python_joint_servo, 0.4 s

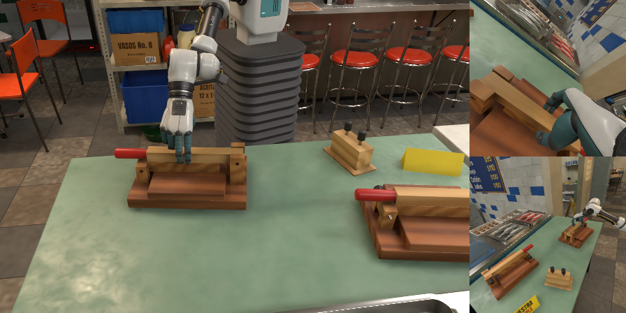R joints 48 31 67 14 -78 11, 607 -529 943, -1 -3 -100, 90 -44 1, 43, tips 15 18 124, 24 76 126, 7 76 126, -10 41 64, -22 39 58. Torso joints 319. Base. Camera 1381 -745 1479, -75 34 -57, 41 91 0
arm.servo_j([0.844, 0.545, 1.170, 0.247, -1.367, 0.197])
arm.gripper.move(0.043)
arm.move_thumb(0.015, 0.018, 0.124)
arm.move_index(0.024, 0.076, 0.126)
arm.move_middle(0.007, 0.076, 0.126)
arm.move_ring(-0.010, 0.041, 0.064)
arm.move_little(-0.022, 0.039, 0.058)
torso.move(0.319)
base.move(0.000, 0.000, 0.000)

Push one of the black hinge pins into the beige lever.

arm.servo_j([0.893, 0.534, 1.216, 0.227, -1.456, 0.199])
arm.move_index(0.023, 0.076, 0.126)
arm.move_middle(0.007, 0.077, 0.126)
arm.move_ring(-0.010, 0.040, 0.065)
arm.move_little(-0.021, 0.039, 0.059)
